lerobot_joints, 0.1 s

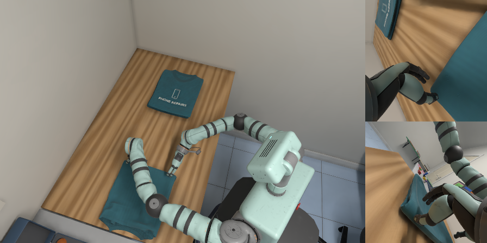R joints 68 31 -59 88 119 -48 -48, 482 97 855, 9 45 -89, -23 88 42, 37, tips 13 14 104, 18 64 105, 3 64 105. L joints 84 35 -59 53 90 -83 -14, 696 184 858, 14 52 -84, -44 80 42, 37, tips 13 -14 104, 18 -64 105, 3 -64 105. Torso joints 189. Base. Camera 177 485 2061, 31 -46 -83, -78 -62 5
{"right_j1.pos": 68.5, "right_j2.pos": 31.5, "right_j3.pos": -59.4, "right_j4.pos": 88.3, "right_j5.pos": 118.6, "right_j6.pos": -47.8, "right_j7.pos": -48.4, "right_grip.pos": 46, "right_thumb_x.pos": 12.9, "right_thumb_y.pos": 14.2, "right_thumb_z.pos": 104.4, "right_index_x.pos": 17.7, "right_index_y.pos": 63.9, "right_index_z.pos": 105.4, "right_middle_x.pos": 3.4, "right_middle_y.pos": 63.9, "right_middle_z.pos": 105.4, "left_j1.pos": 84.1, "left_j2.pos": 34.9, "left_j3.pos": -59.2, "left_j4.pos": 52.7, "left_j5.pos": 90.4, "left_j6.pos": -82.9, "left_j7.pos": -14.4, "left_grip.pos": 46, "left_thumb_x.pos": 13.2, "left_thumb_y.pos": -14.5, "left_thumb_z.pos": 104.3, "left_index_x.pos": 17.6, "left_index_y.pos": -64.4, "left_index_z.pos": 105.2, "left_middle_x.pos": 3.0, "left_middle_y.pos": -63.8, "left_middle_z.pos": 105.0, "t1.pos": 188.5, "forward.pos": 0.0, "left.pos": 0.0, "turn_left.pos": 0.0}

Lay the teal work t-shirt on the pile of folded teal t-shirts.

{"right_j1.pos": 67.1, "right_j2.pos": 30.7, "right_j3.pos": -59.3, "right_j4.pos": 87.2, "right_j5.pos": 118.3, "right_j6.pos": -47.8, "right_j7.pos": -50.2, "right_grip.pos": 43, "right_thumb_x.pos": 12.9, "right_thumb_y.pos": 15.7, "right_thumb_z.pos": 104.4, "right_index_x.pos": 17.7, "right_index_y.pos": 63.5, "right_index_z.pos": 105.4, "right_middle_x.pos": 3.3, "right_middle_y.pos": 63.7, "right_middle_z.pos": 105.4, "left_j1.pos": 83.0, "left_j2.pos": 34.4, "left_j3.pos": -59.4, "left_j4.pos": 52.2, "left_j5.pos": 89.1, "left_j6.pos": -81.2, "left_j7.pos": -15.1, "left_grip.pos": 40, "left_thumb_x.pos": 13.1, "left_thumb_y.pos": -18.7, "left_thumb_z.pos": 103.8, "left_index_x.pos": 17.7, "left_index_y.pos": -60.8, "left_index_z.pos": 105.2, "left_middle_x.pos": 3.5, "left_middle_y.pos": -62.6, "left_middle_z.pos": 104.7, "t1.pos": 188.6, "forward.pos": 0.0, "left.pos": 0.0, "turn_left.pos": 0.0}
